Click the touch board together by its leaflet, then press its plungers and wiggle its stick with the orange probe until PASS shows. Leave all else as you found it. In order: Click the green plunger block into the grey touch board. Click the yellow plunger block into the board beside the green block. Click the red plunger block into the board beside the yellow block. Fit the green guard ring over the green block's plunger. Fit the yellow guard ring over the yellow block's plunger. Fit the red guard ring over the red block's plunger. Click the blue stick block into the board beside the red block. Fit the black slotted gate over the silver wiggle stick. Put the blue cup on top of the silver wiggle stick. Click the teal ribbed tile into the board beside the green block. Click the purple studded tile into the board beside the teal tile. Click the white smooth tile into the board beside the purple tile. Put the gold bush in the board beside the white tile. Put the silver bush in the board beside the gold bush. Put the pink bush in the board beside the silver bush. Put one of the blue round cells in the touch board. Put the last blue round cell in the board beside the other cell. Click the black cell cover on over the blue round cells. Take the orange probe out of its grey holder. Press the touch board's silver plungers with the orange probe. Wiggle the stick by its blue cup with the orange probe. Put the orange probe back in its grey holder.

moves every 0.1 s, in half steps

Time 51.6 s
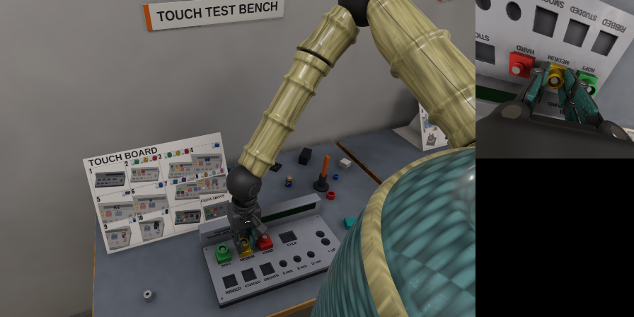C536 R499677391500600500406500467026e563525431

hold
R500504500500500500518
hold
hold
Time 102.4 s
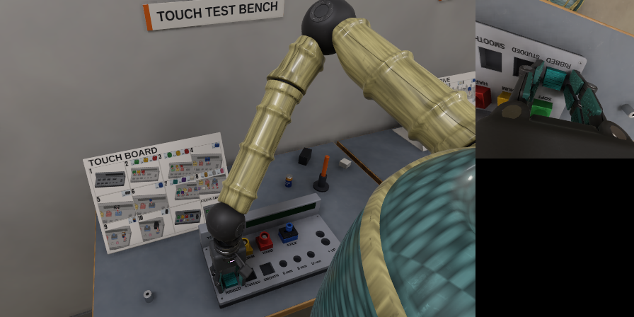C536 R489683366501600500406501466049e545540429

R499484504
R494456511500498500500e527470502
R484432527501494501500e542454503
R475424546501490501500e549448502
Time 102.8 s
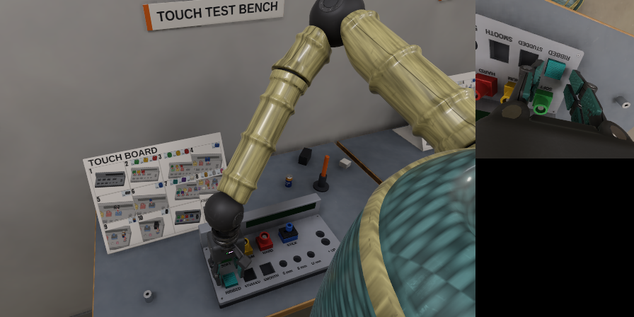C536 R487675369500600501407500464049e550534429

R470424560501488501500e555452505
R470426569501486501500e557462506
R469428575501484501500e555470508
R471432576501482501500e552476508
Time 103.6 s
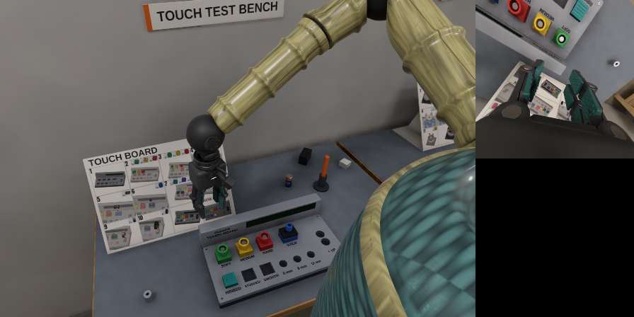C536 R474644401495600503418498442049e573523432

R474440585503480503500e537500509
R474442585501478504500e534504509
R475446586503478506500e531508509
R476448590504478504500e525510509
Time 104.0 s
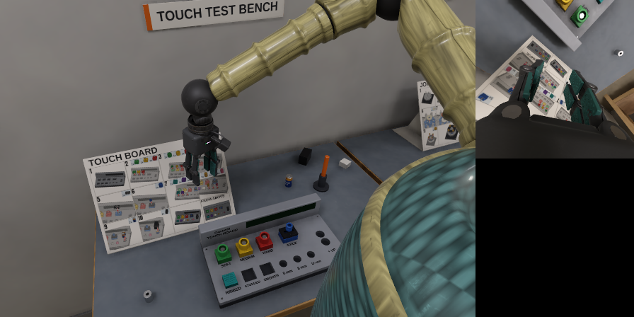C536 R469631420492600503429496430049e581524434

R476450590501478504500e521514510
R476452593501478504500e518516510
R479460593503478506500e511522511
R479466599503476506500e507528513
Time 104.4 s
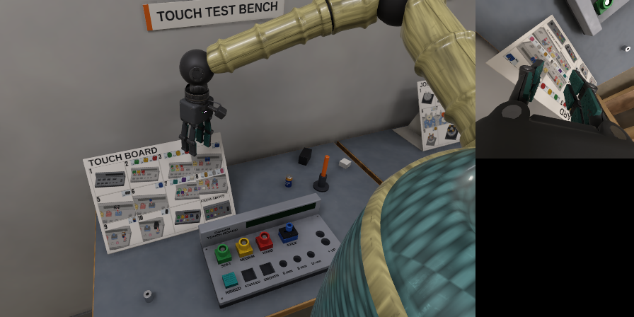C536 R464621440488599502442495419049e585528437

R480474600501476504500e501530513
R482484602501478504500e496534513
R483504600503480506500e491542514
R486526597503478506500e487552515
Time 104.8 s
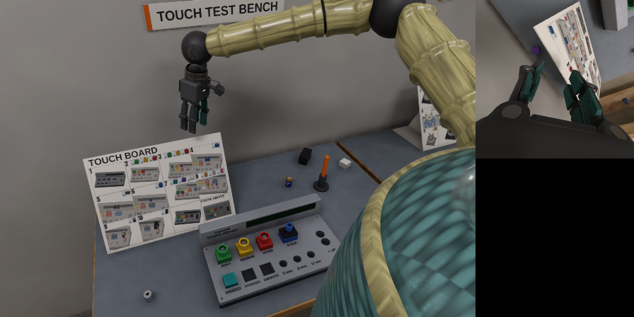C536 R460618462485599501457494410049e584536440

R491552588501478504500e487560515
R495574569500480506500e486566517
R497592551500482506500e490568515
R498600535501482504500e491570514
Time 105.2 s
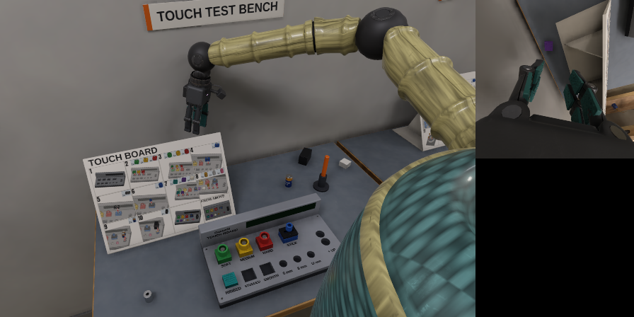C536 R458632478481598497472492404049e581550443

R498604521501482504500e494568511
R500608514501482504500e493568510
R500610508501482504500e493568507
R500610503501484504500e491568506
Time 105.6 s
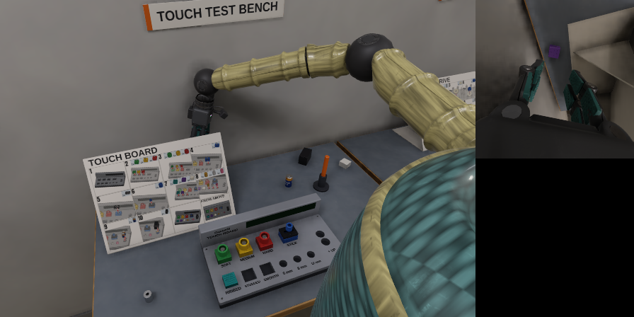C536 R458655482479598495486492401049e578565445

R500604500501488504500e490564504
R499592499500490503500e492556500
R499574499500492503500e489546500
R499556496e496534499
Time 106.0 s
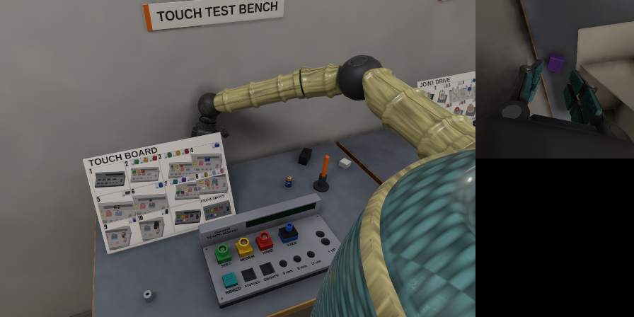C536 R458675483478597492495491401049e576578446

R499532499
R501518499
R500502500
hold
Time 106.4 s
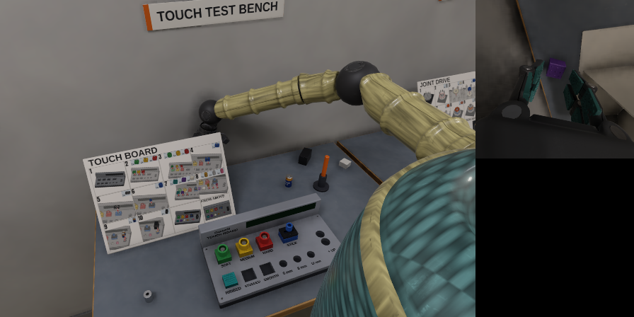C536 R458680483477597493495491401049e575580446

R499500499
hold
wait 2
R497514497
R496530496
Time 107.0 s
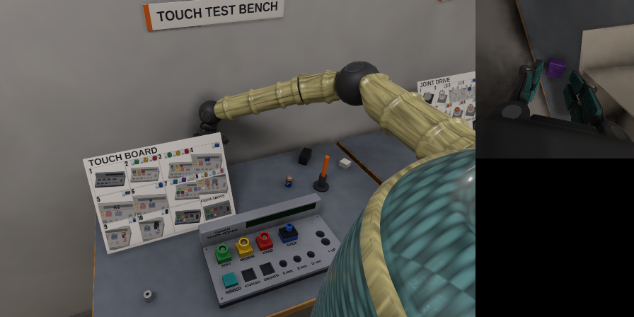C536 R458681482477597493495492400049e575581445

R496534496
R497528497
R499516499
hold
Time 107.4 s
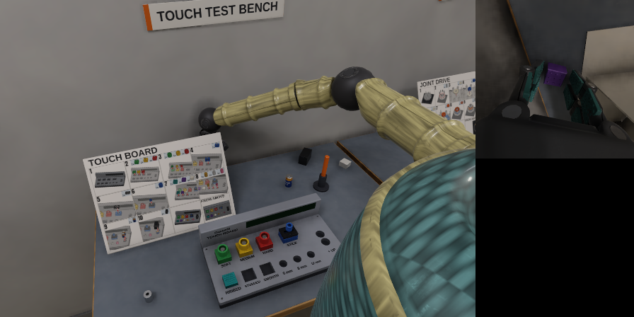C536 R457687482477597493495491401049e573584445

R500498500
hold
R500498500500500500460
R500500500500500500460
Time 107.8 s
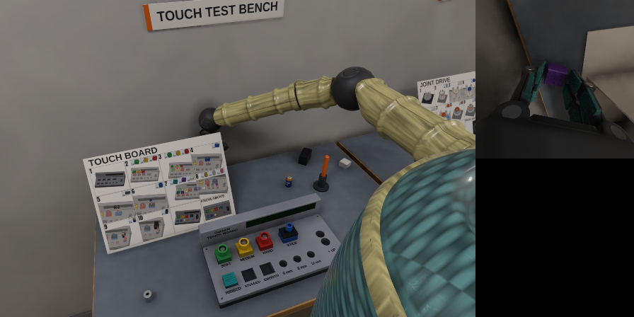C536 R457687482477597493495491401035e573584445

R500500500500500500460
R500500500501500499490
R501496499500500500490
R510474502500500500490e518492504
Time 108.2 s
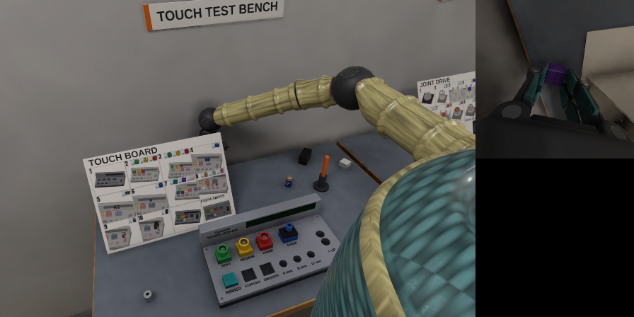C536 R458686482477597493495491400033e573583445

R524450505500502500500
R552440505500508500500
R579444501500514500500
R592448494501518499500e596444510
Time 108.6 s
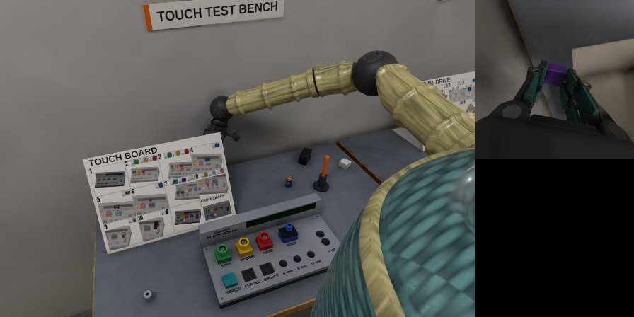C536 R470674483477597496487493401033e586574447

R594450484501520499500e602446504
R591452467500522497500e599446498
R584454451499524499500
R576456437501526499500
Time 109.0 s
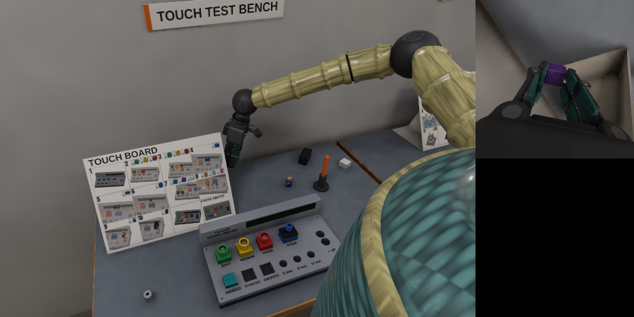C536 R489664475476597501470494405033e607562447

R567460426501526499500e572444485
R556466414500526497500e558454485
R546472407500528497500e544456485
R535476401500528497500e528458486
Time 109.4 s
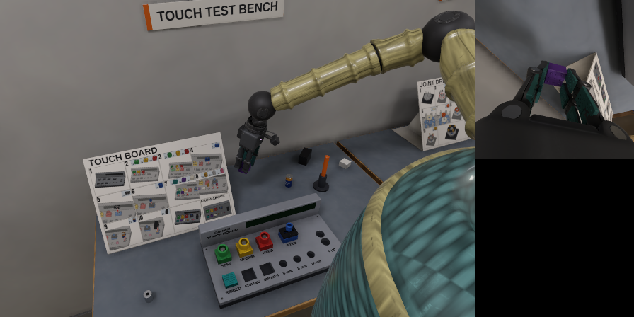C536 R501657456478597507451495413033e621550444

R528482394500530497500e517464489
R521484393500530497500e503468492
R515490393501530499500e492472494
R510494393501528499500e473472495
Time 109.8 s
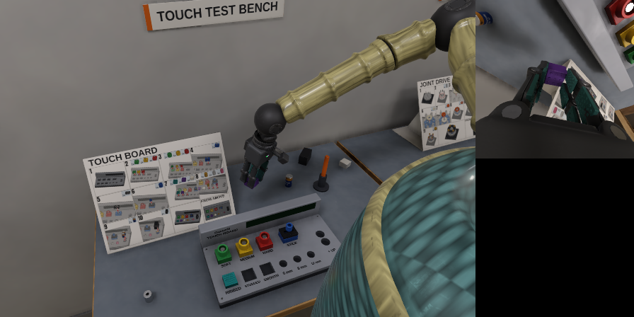C536 R506654433481597513433497426033e623543442

R505498391500528497500e463480500
R500502391500528497500e450488504
R497508391501526499500e442494506
R494512391501526499500e429500508
